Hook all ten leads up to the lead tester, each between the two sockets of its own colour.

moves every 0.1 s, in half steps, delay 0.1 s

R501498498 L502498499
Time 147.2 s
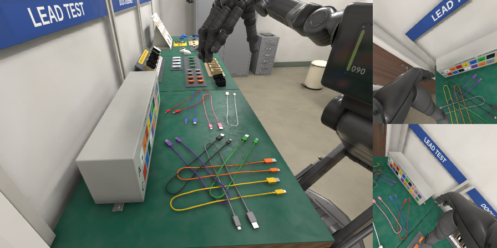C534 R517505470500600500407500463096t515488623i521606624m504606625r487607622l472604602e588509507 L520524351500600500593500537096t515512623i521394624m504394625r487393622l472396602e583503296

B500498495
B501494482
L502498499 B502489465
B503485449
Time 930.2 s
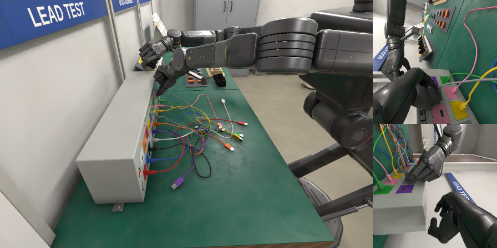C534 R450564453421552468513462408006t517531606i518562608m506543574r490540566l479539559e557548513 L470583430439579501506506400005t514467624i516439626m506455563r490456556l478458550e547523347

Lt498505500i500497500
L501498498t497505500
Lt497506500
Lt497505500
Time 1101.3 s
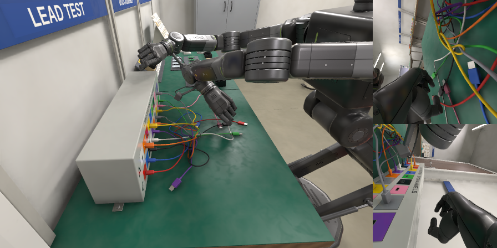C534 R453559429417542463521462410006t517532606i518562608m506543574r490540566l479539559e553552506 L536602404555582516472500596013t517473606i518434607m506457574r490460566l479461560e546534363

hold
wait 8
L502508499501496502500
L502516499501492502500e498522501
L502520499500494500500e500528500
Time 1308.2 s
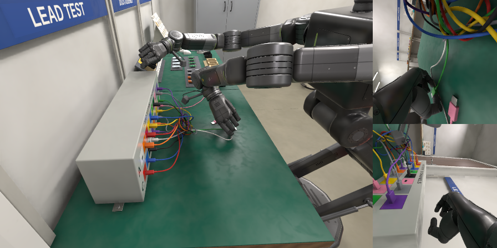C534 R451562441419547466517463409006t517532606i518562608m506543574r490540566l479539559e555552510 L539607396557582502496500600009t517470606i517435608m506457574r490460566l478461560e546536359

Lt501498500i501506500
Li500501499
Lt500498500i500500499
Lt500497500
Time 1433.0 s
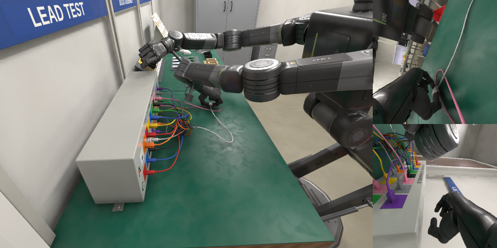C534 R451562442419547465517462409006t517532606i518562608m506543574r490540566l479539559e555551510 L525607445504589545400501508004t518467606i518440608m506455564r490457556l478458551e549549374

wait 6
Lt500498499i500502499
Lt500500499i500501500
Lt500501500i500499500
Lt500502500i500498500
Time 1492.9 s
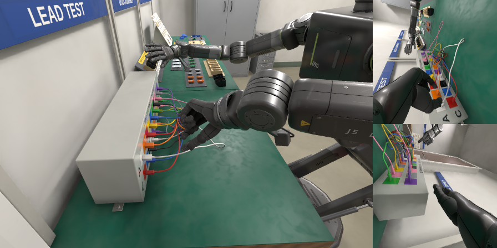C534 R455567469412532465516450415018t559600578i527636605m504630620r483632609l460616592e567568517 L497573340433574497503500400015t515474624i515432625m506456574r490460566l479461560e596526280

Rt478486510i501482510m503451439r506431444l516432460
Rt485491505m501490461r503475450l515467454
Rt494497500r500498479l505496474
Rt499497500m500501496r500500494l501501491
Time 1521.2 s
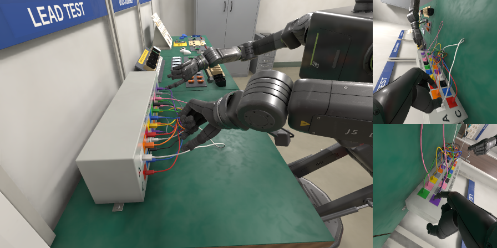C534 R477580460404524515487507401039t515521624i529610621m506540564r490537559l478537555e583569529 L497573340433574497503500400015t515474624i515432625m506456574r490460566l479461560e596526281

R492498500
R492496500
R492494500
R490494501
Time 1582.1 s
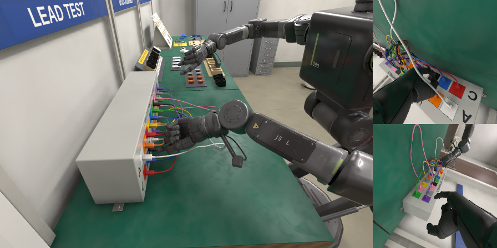C534 R491570471406534497504500400039t515521624i529610621m506540564r490537559l478537555e595543544 L479586349406516469516443420000t533422595i528392622m505460564r490462558l478462554e583564294

L508496500
L512496498
L516494499i501498499
L523490501i502497499
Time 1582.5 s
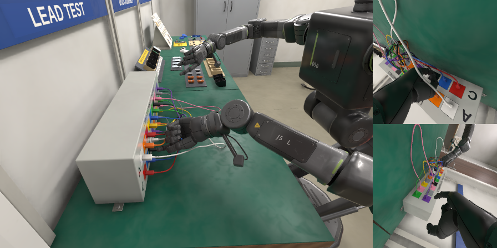C534 R490570471406534497504500400039t515521624i529610621m506540564r490537559l478537555e595543544 L480586349406515468518443420000t533422595i526394623m505460564r490462558l478462554e584564293

L527488500i502497499
L532484501
L534482500
L536480502
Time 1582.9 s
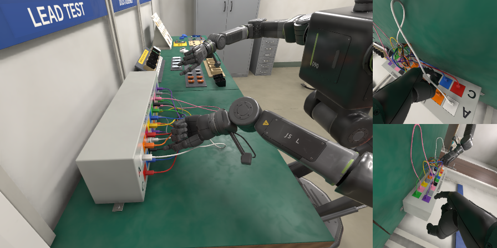C534 R491570471406534496504500400039t515521624i529610621m506540564r490537559l478537555e595543544 L485584349406514468519443420000t533422595i528390622m505460564r490462558l478462554e587564291

L537480499
L537478499
L535476498
L530476497
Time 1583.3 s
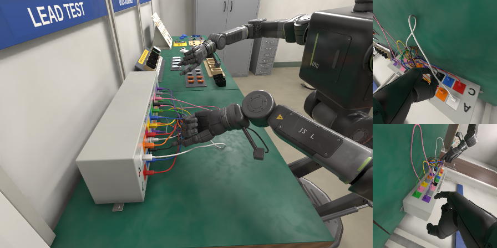C534 R491570471406534496504500400039t515521624i529610621m506540564r490537559l478537555e595543544 L492580349406514468519443420000t533422595i528390622m505460564r490462558l478462554e590562289

L522482497
L512490498
hold
hold
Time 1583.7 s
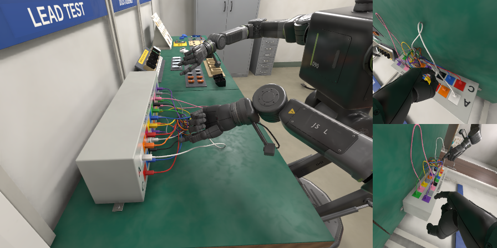C534 R491570471406534496504500400039t515521624i529610621m506540564r490537559l478537555e595543544 L496577349406514468519443420000t533422595i528390622m505460564r490462558l478462554e592560287

hold
hold
L511476501
L517452501502500499500e498472492
L516432506508496498500
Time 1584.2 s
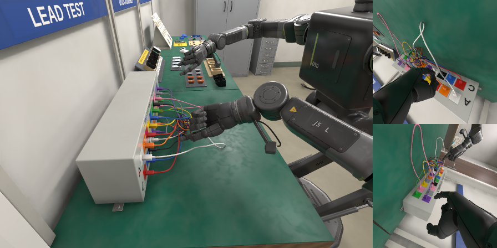C534 R491570471406534496504500400039t515521624i529610621m506540564r490537559l478537555e595543544 L497575349406515468519443420000t533422595i528390622m505460564r490462558l478462554e592560286

L509430510515492493500
L499434517522488489500
L491440519528486487500
L487446519529484487500
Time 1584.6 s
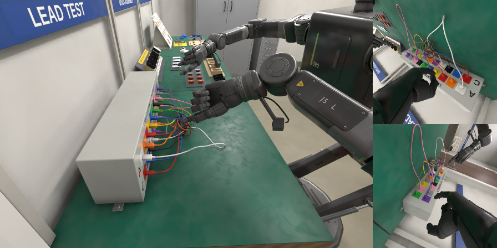C534 R491570471406534497504500400039t515521624i529610621m506540564r490537559l478537555e595543544 L498562352409523464521451415000t533422595i528390622m505460564r490462558l478462554e588555287

L484450522529484485500
L468462531527486486500
L450476540529488487500
L433494547528490487500
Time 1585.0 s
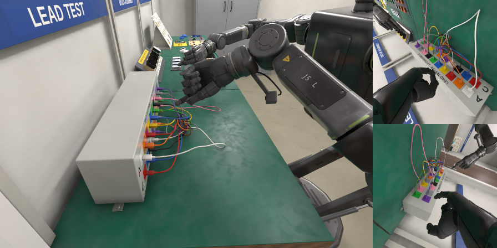C534 R491570471406534497504500400039t515521624i529610621m506540564r490537559l478537555e595543544 L493554357416539462526466409000t533422595i528390622m505460564r490462558l478462554e579553293

L422506553528492487500
L417514557526492488500
L417514557526492488500
L417512557526492488500
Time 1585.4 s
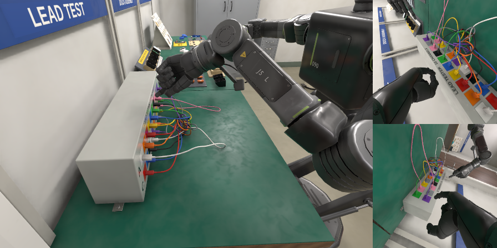C534 R490570471406534497504500400039t515521624i529610621m506540564r490537559l478537555e595543544 L477557368423554465529481406000t533422595i528390622m505460564r490462558l478462554e566555306

L418512554526492488500
L423512550524494491500
L432510546520494492500
L450508534517496493500
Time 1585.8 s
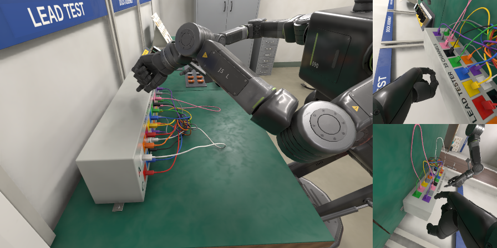C534 R490570471406534497504500400039t515521624i529610621m506540564r490537559l478537555e595543544 L462560379430566472533494406000t533422595i528390622m505460564r490462558l478462554e556554321

L465506523511498497500
L481502508506498500500
hold
hold
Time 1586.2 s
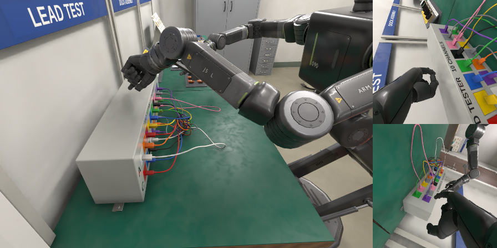C534 R491570471406534496504500400039t515521624i529610621m506540564r490537559l478537555e595543544 L455562384433570475535500406000t533422595i528390622m505460564r490462558l478462554e552553330

hold
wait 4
L501498496
hold
hold
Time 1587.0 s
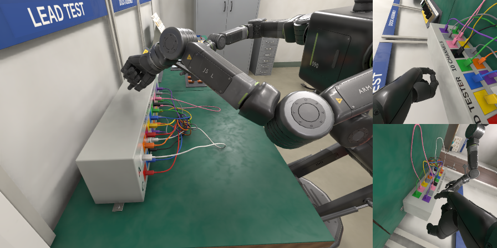C534 R491570471406534496504500400039t515521624i529610621m506540564r490537559l478537555e595543544 L455562383433569475535500406000t533422595i528390622m505460564r490462558l478462554e552553330

hold
R518488499500500492500 L521486481
R537476499501500483500 L541476463
R554464498501500477500 L562466444
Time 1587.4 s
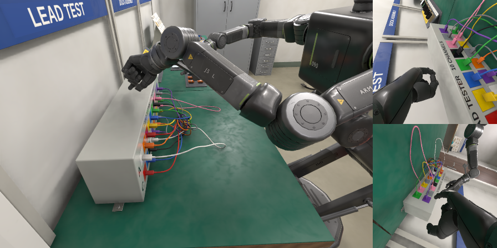C534 R492569471407537496504500400039t515521624i529610621m506540564r490537559l478537555e596542544 L457560381433569475535500406000t533422595i528390622m505460564r490462558l478462554e553553328

R561460496502500472500 L572464434502502499500
R564460497501500470500 L580466426501504498500
R565460499501500468500 L583474423500506494500
R563460500501500470500 L585484422500510494500e561494417
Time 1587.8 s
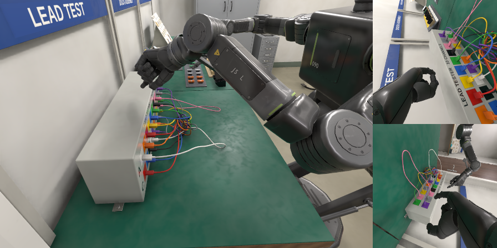C534 R505563471416554497504500400039t515521624i529610621m506540564r490537559l478537555e601538546 L471554368432570476533500406000t533422595i528390622m505460564r490462558l478462554e560554314

R563460500501500470500 L586494420502512491500
R561462500501500470500 L588498419502514491500
R556466500502500472500 L588500419502514491500
R544472499502500479500 L586498420502514491500
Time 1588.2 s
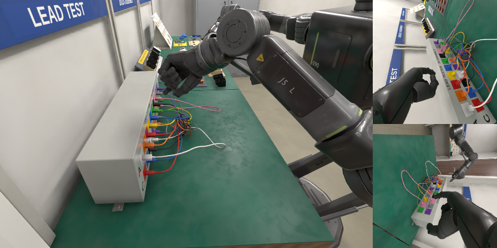C534 R517556472429570497504500400039t515521624i529610621m506540564r490537559l478537555e605534547 L488553353434573482525499403000t533422595i528390622m505460564r490462558l478462554e574554298

R532480501500500485500 L586498420503512489500
R519488501500500492500 L587498421503514489500
R508494500 L587500421502514491500
L586500420502514491500
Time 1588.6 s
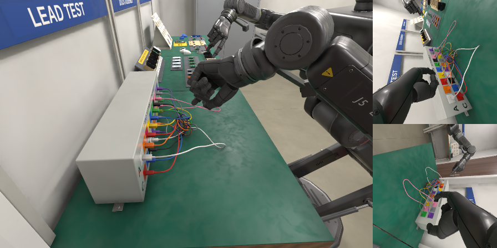C534 R523553472435576498504500400039t515521624i529610621m506540564r490537559l478537555e606533547 L506553337437577489516499401000t533422595i528390622m505460564r490462558l478462554e591552285

L586500420502512491500
L580498426502512491500
L572498434502512491500
L554498450502510493500
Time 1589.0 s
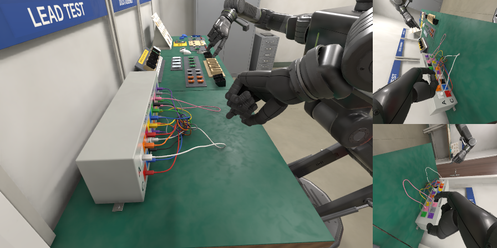C534 R523553471435576498504500400039t515521624i529610621m506540564r490537559l478537555e605533547 L522553323441580495508499400000t533422595i528390622m505460564r490462558l478462554e613544276

L538498466
L519498482501502498500
hold
hold
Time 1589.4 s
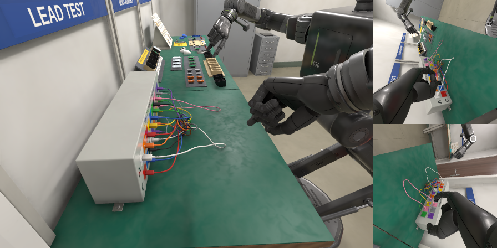C534 R523553472435576498504500400039t515521624i529610621m506540564r490537559l478537555e605533547 L529553317442582498504500400000t533422595i528390622m505460564r490462558l478462554e625533274

hold
hold
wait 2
R498500501 L499500502
hold
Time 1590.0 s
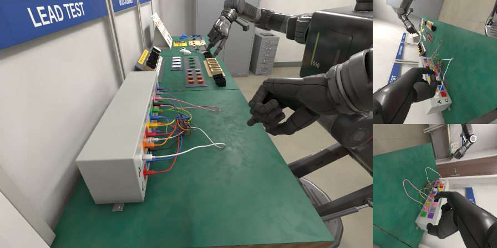C534 R523553472435576498504500400039t515521624i529610621m506540564r490537559l478537555e605533547 L529553316443582498504500400000t533422595i528390622m505460564r490462558l478462554e625533274

hold
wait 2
Lt500506508i499500500m500501504r500500501
Lt497526523i497501501m500499525r500503513l501503505
Lt490562531i494503502m499474552r499492545l501503527
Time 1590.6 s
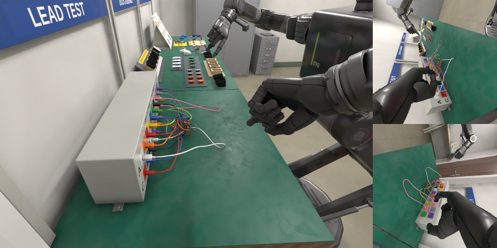C534 R523553472435576498504500400039t515521624i529610621m506540564r490537559l478537555e605533547 L529553317443582498504500400000t533423596i528390622m505460565r490463559l478462554e625533274

Lt486569522i494507503m499441554r497459560l497480550
Lt487556507i496504502m499444533r498434546l493440544
Lt491532497i498501500l493434519
Lt495519496m500483500l497455495
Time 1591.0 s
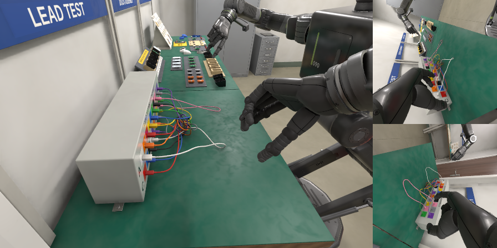C534 R523553472435576498504500400039t515521624i529610621m506540564r490537559l478537555e605533547 L529553317443582498504500400075t520493627i522395624m504412626r488427622l475442607e625533274

Li500499500m500489499r500486498
Ll500493497
hold
Rt500499501 Lt500501500
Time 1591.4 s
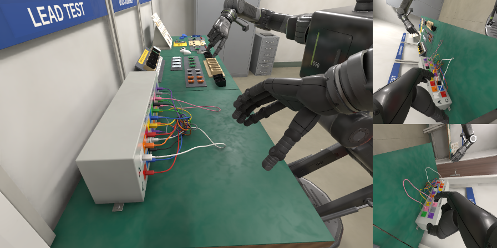C534 R523553472435576498504500400039t515521624i529610621m506540564r490537559l478537555e605533547 L529553317443582498504500400096t515511623i521394624m504394625r488395622l472397602e625533274

Rt500494502i498499501m500498509r500499503l500500501
Rt500483502i495498502m500506535r500496518l502496509
Rt500474499i493497502m499531554r498519553l501503536
Rt500474497i494496502m498565548r495557559l496534552
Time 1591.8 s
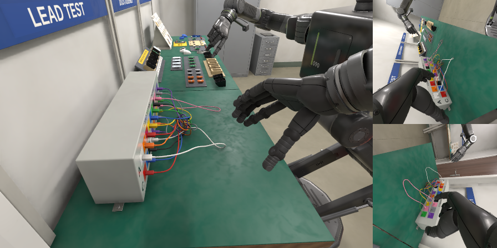C534 R523553472435576498504500400045t515514626i527609622m506538577r490535565l478535557e605533547 L529553317443582498504500400096t515513623i521394624m504394625r488393622l472395602e625533274

Rm499559525r497571538l494571534
Rl494558512
Rm500512499r501521498
Rt500499500r501507499l499510495
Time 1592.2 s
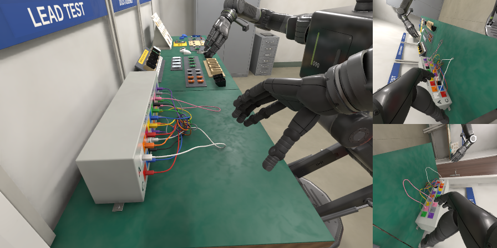C534 R523553472435576498504500400096t515489623i521606624m504604625r487603622l473597606e605533547 L529553317443582498504500400096t515512623i521394624m504394625r488393622l472395602e625533274

Rl499506497
hold
hold
hold
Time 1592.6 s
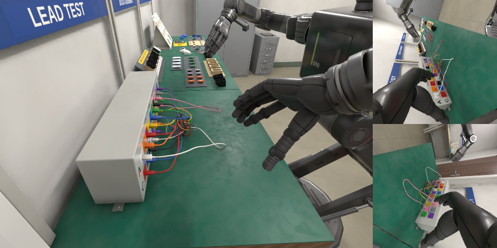C534 R523553472435576498504500400096t515488623i521605624m504606625r488607622l472604603e605533547 L529553317443582498504500400096t515512623i521394624m504394625r488393622l472395602e625533274

hold
hold
hold
hold
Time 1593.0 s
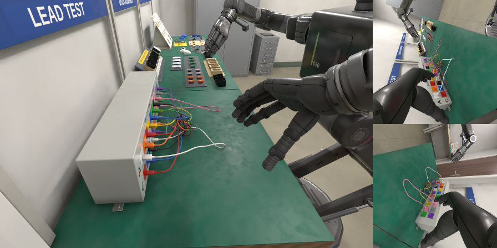C534 R523553472435576498504500400096t515488623i521605624m504606625r488607622l472604602e605533547 L529553317443582498504500400096t515512623i521394624m504394625r488393622l472395602e625533274

hold
hold
hold
hold
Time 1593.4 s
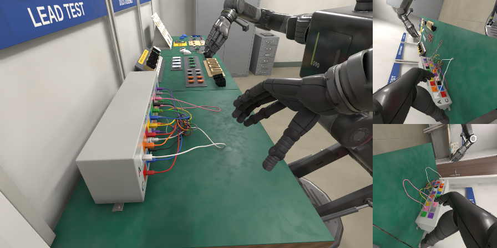C534 R523553472435576498504500400096t515488623i521605624m504606625r488607622l472604602e605533547 L529553317443582498504500400096t515512623i521394624m504394625r488393622l472395602e625533274

done
